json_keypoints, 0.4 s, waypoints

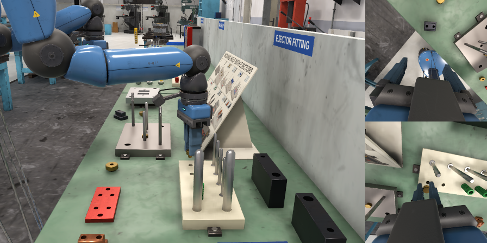R 469 -299 68, 0 0 -100, -24 -97 0, 18. L 440 222 182, 0 0 -100, 0 -100 0, 94. Base. Camera -37 -916 398, 58 76 -31, 80 -60 2
{"right": {"points": [468.6, -298.5, 188.3, 473.7, -280.7, 68.3, 464.6, -317.4, 68.4]}, "left": {"points": [440.0, 222.3, 301.8, 439.9, 165.4, 181.8, 439.9, 279.4, 181.9]}, "base": [0.0, 0.0, 0.000]}

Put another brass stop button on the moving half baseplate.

{"right": {"points": [480.7, -233.3, 268.3, 487.8, -225.4, 148.4, 474.9, -240.7, 148.3]}, "left": {"points": [439.7, 222.0, 301.3, 439.7, 165.0, 181.3, 439.7, 279.0, 181.3]}, "base": [0.4, 0.0, 0.001]}
